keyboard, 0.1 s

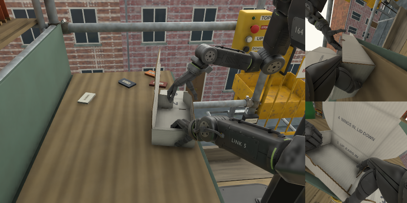R 130 482 741, 8 97 -25, -100 8 -4, 81, tips 13 -15 101, 18 90 104, 4 90 104, -11 92 100, -23 88 86. L 92 522 540, -50 86 6, -1 7 -100, 5, tips 10 -26 104, 18 -43 104, 3 -45 105, -10 -46 102, -23 -47 92. Base. Camera 559, 1 56 83, 100 -1 0

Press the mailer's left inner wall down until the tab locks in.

R> x1 L> r1 i1 x5
